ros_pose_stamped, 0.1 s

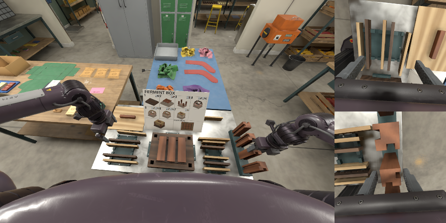R 293 -466 166, -1 0 -100, -7 -100 0, 55. L 390 307 207, 0 0 -100, 100 -7 0, 110. Base. Head 0 55. Camera 126 -1 766, 57 0 -82, 0 -100 0
right_pose: {position: {x: 0.2929, y: -0.4661, z: 0.1665}, orientation: {x: -0.999, y: 0.037, z: 0.004, w: 0.001}}
right_gripper: {position: 0.0550}
left_pose: {position: {x: 0.3898, y: 0.3073, z: 0.2067}, orientation: {x: -0.730, y: -0.683, z: 0.001, w: 0.002}}
left_gripper: {position: 0.1100}
base: {forward: 0.0000, left: 0.0000, turn_left: 0.000}
head: {pan: -0.001, tilt: 0.961}

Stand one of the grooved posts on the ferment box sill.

right_pose: {position: {x: 0.2929, y: -0.4656, z: 0.1386}, orientation: {x: -0.999, y: 0.036, z: 0.003, w: 0.001}}
left_pose: {position: {x: 0.3896, y: 0.3072, z: 0.2068}, orientation: {x: -0.730, y: -0.683, z: 0.001, w: 0.001}}
base: {forward: -0.0001, left: -0.0002, turn_left: 0.000}
head: {pan: 0.001, tilt: 0.961}
